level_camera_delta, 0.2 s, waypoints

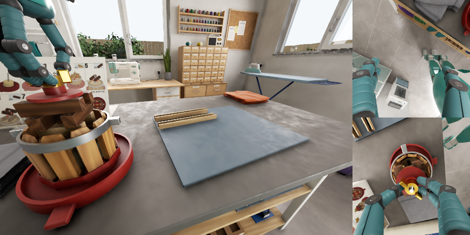R -226 23 226, 0 100 0, 7 0 -100, 25, tips 0 -22 146, 12 19 147, -12 22 147. L -402 -110 -232, 0 100 0, 74 0 67, 126, tips 0 75 145, 12 -74 147, -12 -74 147. Base. Head -42 26. Camera 1071, 0 44 90, 100 0 0

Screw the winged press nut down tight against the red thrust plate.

R500502499500492500486t500514493i500492496m500490495 L499499500500500499500 B500500500 E505499
